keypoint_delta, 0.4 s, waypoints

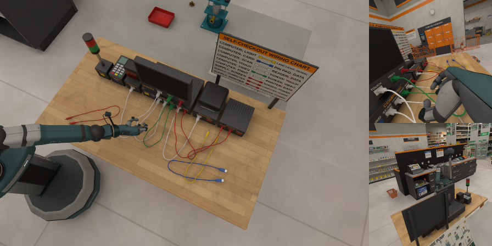R -222 1112 420, 43 55 71, 86 0 -51, 17, tips 17 23 107, 17 67 108, 7 44 74. Base. Camera 2088, 0 94 35, 100 0 0

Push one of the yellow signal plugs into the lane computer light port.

R500500500504499497496500502t500503500i500498499m500500500 B510500500
